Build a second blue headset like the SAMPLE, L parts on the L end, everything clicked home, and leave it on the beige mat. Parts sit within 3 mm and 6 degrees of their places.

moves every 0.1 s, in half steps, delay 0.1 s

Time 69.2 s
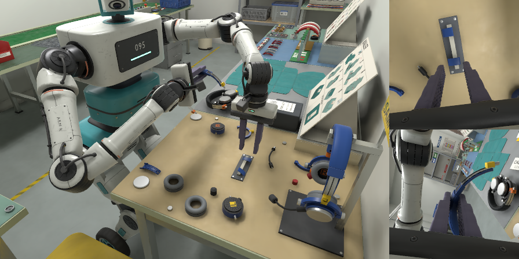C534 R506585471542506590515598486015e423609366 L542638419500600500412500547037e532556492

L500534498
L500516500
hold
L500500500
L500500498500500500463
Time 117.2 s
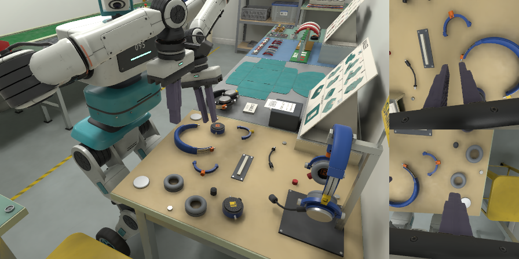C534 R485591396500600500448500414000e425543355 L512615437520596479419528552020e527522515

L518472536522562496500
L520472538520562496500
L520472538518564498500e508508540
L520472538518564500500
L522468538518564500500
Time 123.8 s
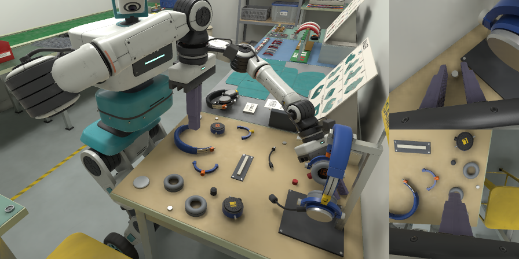C534 R498591388500600500448500415000e438543348 L602645377535568436412500452027e543578483

L500500500500498500473
hold
L500500500
hold
hold
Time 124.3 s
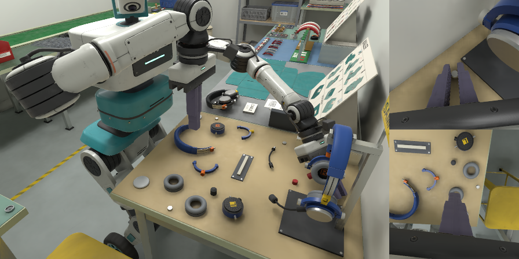C534 R498591388500600500448500415000e437543348 L602645377536568436413500451013e543578483

hold
L512468512
L522438526500502498500
L508432534504506498500
L484444540508510494500
L464448554520522486500
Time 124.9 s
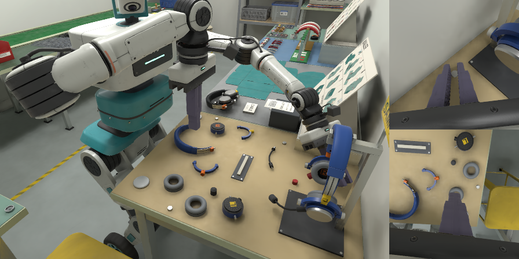C534 R498591388500600500448500415000e437543348 L605635381535569437412502453013e547571489

L449450570530534480500
L445456572536542476500
L447464566536546476500e506444550
L450468560536548480500e500448540
L452470558536548480500
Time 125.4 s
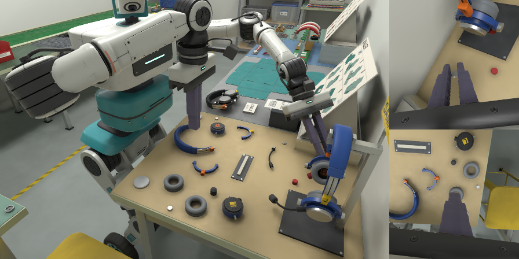C534 R498591388500600500448500415000e437543348 L592622399531577445405529486013e552554507

L454472554534550480500
L456474552534552482500
L458476550532552484500
L458476550532552486500
L458476550530554488500
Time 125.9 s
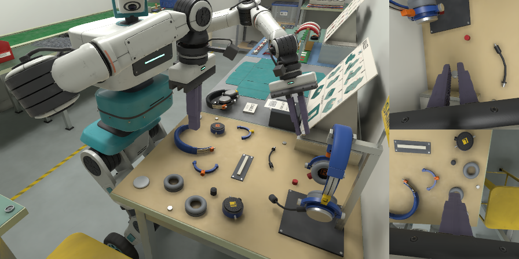C534 R498591388500600500448500415000e437543348 L580614414524587458418542540013e551544516

L460474548530556488500
L458476548528556490500
L458476550528554492500
L458476550526556494500
L458474550524556496500
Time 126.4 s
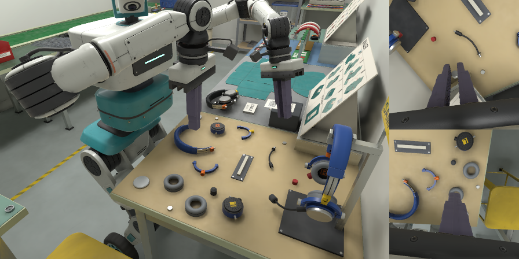C534 R498591388500600500448500415000e437543348 L569607428516595472456532584013e550539521

L456474554524556498500e492480516
L454472556524558498500
L452472558522558500500
L451472562522558504500
L447468566520558506500
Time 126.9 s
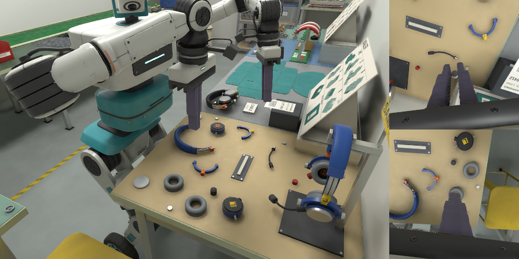C534 R498591388500600500448500415000e437543348 L556599443508599487509512599013e548535527

L443466568518554506500
L450472560514542504500e490488528
L462478546510528504500e490488524
L480488524
L494498506502504502500
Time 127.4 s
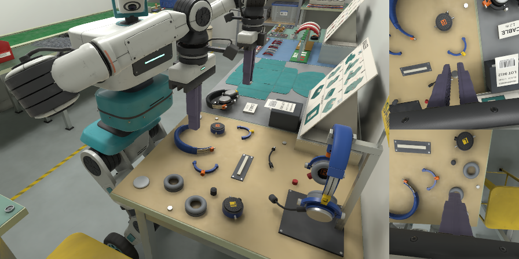C534 R498591388500600500448500415000e437543348 L543591460501600499551500586013e546532535

hold
hold
L500500500 B499500500
B490500500
B476500500
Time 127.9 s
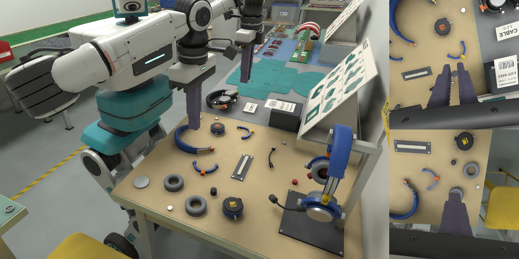C534 R498591388500600500448500415000e437543348 L542591461500600500552500585013e546532535

B465500500
R496496502 B465500500
B476500500
hold
hold
